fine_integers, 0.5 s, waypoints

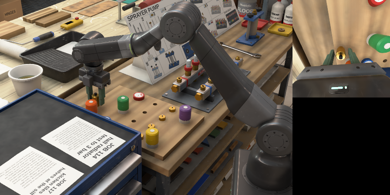R 695 -163 46, 0 0 -100, -93 38 0, 45. Base. Camera 230 1045 846, 19 -83 -53, -97 -22 0
69478,-16263,4610,-17534,26063,-35,4510,0,0,0

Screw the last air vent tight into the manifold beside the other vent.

69442,-16279,4553,-17527,26057,25,1910,-2,-3,0
